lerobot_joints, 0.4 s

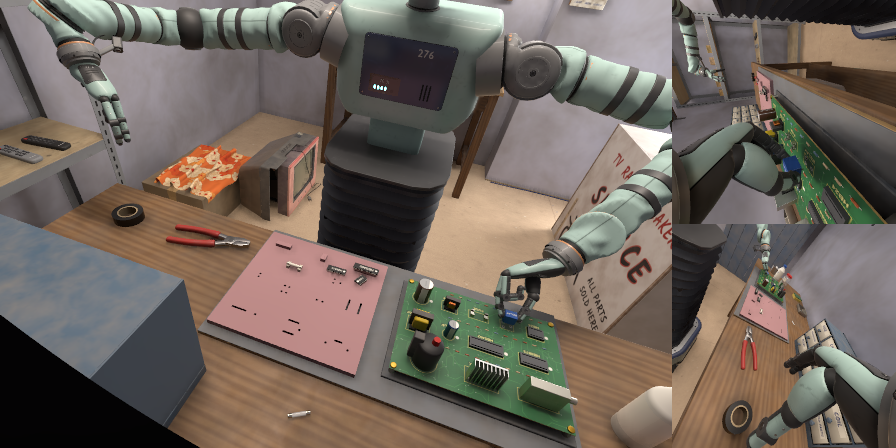R joints 2 80 18 88 144 -102 -31, 400 -500 202, -1 0 -100, 51 86 0, 81, tips 13 -10 103, 18 89 104, 3 90 105. L joints 15 90 -46 120 -5 4 7, 416 309 56, 73 0 -69, 0 100 0, 6, tips 12 -28 104, 13 -55 106, 5 -38 53. Torso joints 221. Camera 888 86 525, -76 -18 -62, -32 94 11
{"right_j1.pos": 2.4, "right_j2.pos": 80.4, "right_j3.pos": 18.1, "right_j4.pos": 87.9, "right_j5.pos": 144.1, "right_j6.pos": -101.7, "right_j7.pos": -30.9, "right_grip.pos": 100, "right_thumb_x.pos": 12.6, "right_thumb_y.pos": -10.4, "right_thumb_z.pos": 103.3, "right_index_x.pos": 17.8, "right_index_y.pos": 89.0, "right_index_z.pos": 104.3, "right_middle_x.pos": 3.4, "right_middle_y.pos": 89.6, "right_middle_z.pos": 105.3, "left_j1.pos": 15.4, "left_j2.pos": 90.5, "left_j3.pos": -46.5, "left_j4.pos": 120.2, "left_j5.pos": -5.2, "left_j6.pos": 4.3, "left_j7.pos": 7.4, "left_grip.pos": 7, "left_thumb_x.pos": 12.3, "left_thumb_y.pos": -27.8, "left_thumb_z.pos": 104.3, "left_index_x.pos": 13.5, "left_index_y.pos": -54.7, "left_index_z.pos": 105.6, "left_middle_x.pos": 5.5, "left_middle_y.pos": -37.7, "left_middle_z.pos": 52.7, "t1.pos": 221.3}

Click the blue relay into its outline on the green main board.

{"right_j1.pos": 2.4, "right_j2.pos": 80.4, "right_j3.pos": 18.1, "right_j4.pos": 87.9, "right_j5.pos": 144.1, "right_j6.pos": -101.7, "right_j7.pos": -30.9, "right_grip.pos": 100, "right_thumb_x.pos": 12.6, "right_thumb_y.pos": -10.3, "right_thumb_z.pos": 103.3, "right_index_x.pos": 17.8, "right_index_y.pos": 89.0, "right_index_z.pos": 104.3, "right_middle_x.pos": 3.4, "right_middle_y.pos": 89.6, "right_middle_z.pos": 105.3, "left_j1.pos": 15.2, "left_j2.pos": 90.3, "left_j3.pos": -46.4, "left_j4.pos": 119.3, "left_j5.pos": -5.6, "left_j6.pos": 6.1, "left_j7.pos": 6.9, "left_grip.pos": 0, "left_thumb_x.pos": 13.7, "left_thumb_y.pos": -43.8, "left_thumb_z.pos": 98.6, "left_index_x.pos": 14.8, "left_index_y.pos": -39.1, "left_index_z.pos": 100.4, "left_middle_x.pos": 5.5, "left_middle_y.pos": -37.7, "left_middle_z.pos": 52.6, "t1.pos": 221.3}
